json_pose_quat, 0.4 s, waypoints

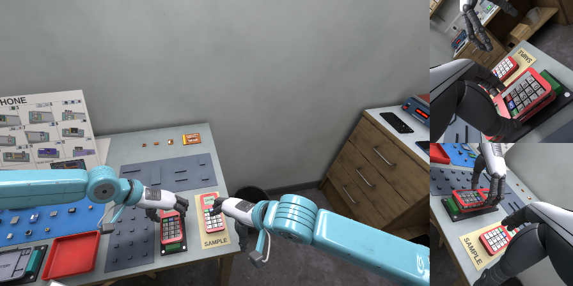R 348 51 908, -11 14 -98, 57 82 6, 96, tips 15 -12 123, 21 106 124, 4 106 125. L 354 225 870, 5 -8 -100, -45 89 -9, 53, tips 16 -13 124, 21 -80 125, 4 -81 125. Base. Camera 119 22 1455, 68 19 -71, 27 -96 0
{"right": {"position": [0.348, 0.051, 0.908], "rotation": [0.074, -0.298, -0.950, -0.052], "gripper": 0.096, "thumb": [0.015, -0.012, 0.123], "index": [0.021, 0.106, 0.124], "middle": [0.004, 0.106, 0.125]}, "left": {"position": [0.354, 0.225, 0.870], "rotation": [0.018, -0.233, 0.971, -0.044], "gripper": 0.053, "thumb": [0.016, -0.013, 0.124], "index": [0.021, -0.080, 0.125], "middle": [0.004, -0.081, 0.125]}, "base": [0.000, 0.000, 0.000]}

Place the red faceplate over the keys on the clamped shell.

{"left": {"position": [0.355, 0.226, 0.862], "rotation": [0.013, -0.225, 0.973, -0.045], "gripper": 0.038, "thumb": [0.016, -0.028, 0.122], "index": [0.021, -0.070, 0.124], "middle": [0.004, -0.075, 0.124]}}
